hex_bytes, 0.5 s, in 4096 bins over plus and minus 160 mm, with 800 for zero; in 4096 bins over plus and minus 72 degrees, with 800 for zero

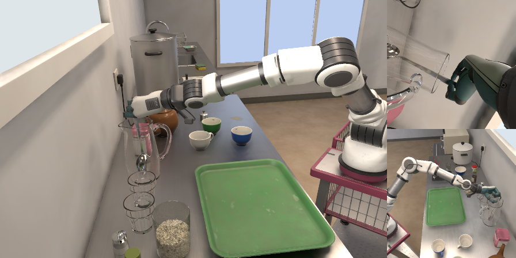R -215 352 948, -59 29 75, -78 0 -62, 4, tips 18 32 107, 18 59 108, 6 45 64, -10 43 57. Camera 595, -2 41 91, 100 4 0

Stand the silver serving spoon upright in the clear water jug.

7F980481A80180C7FDFFF800800800800800800800800800800800800
